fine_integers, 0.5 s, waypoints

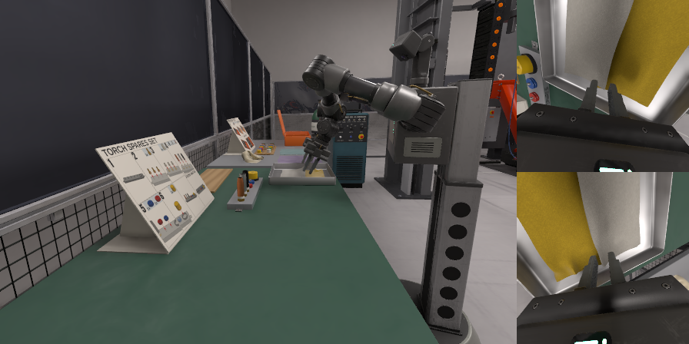R 523 -137 57, 41 10 -91, 88 22 42, 20. L 477 53 58, 41 10 -91, -88 -22 -42, 20. Base. Camera 237 1310 349, 35 -91 -23, -93 -35 -3
52316,-13699,5728,17496,22302,4932,2026,47718,5343,5835,-21868,17097,-3789,2045,0,0,0

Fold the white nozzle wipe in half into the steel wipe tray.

51281,-13942,16677,19439,24753,31,2026,46649,5077,16662,-24691,19351,7,2045,0,0,0
